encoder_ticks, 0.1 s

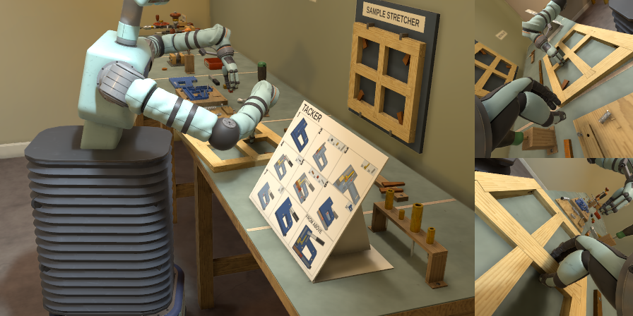R joints 74 24 -53 87 112 -88 -19, 466 69 18, 0 0 -100, -35 94 0, 30, tips 13 18 105, 18 60 106, 3 60 106. L joints 3 82 21 121 131 -83 -8, 408 339 123, 0 0 -100, -50 87 -1, 13, tips 13 -26 105, 18 -52 105, 4 -52 105. Torso joints 154. Base. Camera 374 -1782 693, 3 93 -37, 100 -3 0
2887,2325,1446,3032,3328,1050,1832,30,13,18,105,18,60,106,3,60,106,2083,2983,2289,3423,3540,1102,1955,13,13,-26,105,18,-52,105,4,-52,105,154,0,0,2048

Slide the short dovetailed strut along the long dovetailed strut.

2886,2325,1446,3032,3327,1050,1831,12,14,36,100,17,47,103,4,53,103,2083,2983,2289,3423,3540,1102,1955,13,12,-26,104,18,-52,105,4,-52,105,154,0,0,2048
